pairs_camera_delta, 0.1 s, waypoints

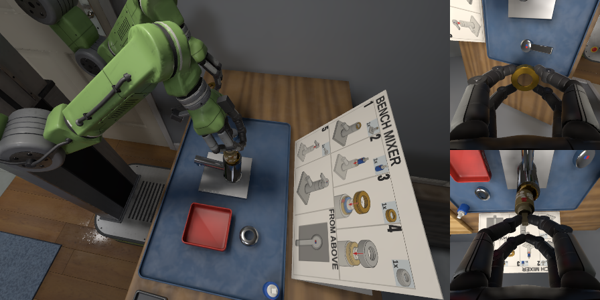R 24 -18 504, 49 52 70, 18 -84 50, 4, tips 18 -9 146, 18 10 146, -18 5 145, -18 -4 145. L -46 -187 642, 42 56 71, -90 16 41, 27, tips 19 21 146, 18 -22 146, -18 -21 146, -18 21 146. Base. Camera 1463, -4 -52 -85

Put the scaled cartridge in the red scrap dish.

R: position x=-21 y=+28 z=-30 rotation rx=-0.3 ry=+0.4 rz=+0.5 grip=-4 thumb thumb_x=+0 thumb_y=+21 thumb_z=-12 index index_x=+0 index_y=-31 index_z=-19 middle middle_x=+0 middle_y=-28 middle_z=-17 ring ring_x=+0 ring_y=+27 ring_z=-18 | L: position x=+0 y=+0 z=+0 rotation rx=+0.2 ry=+0.0 rz=+0.1 grip=-15 thumb thumb_x=-1 thumb_y=-16 thumb_z=-6 index index_x=+1 index_y=+24 index_z=-10 middle middle_x=+1 middle_y=+22 middle_z=-8 ring ring_x=+1 ring_y=-22 ring_z=-8 | base forward=+0 left=+0 turn_left=+0.0
